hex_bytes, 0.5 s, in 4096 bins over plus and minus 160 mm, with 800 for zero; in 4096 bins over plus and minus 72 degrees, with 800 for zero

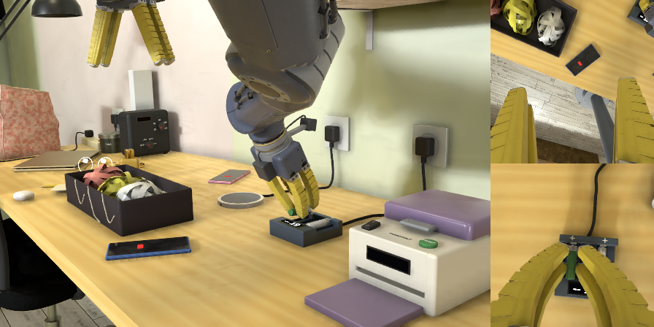R 100 289 975, 36 86 35, 58 9 -81, 11. L -204 10 951, 0 100 0, 91 0 -41, 110. Camera 337, -1 20 98, 100 3 0

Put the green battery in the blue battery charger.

81F80A8427FF8147FDED1800800800800800800002
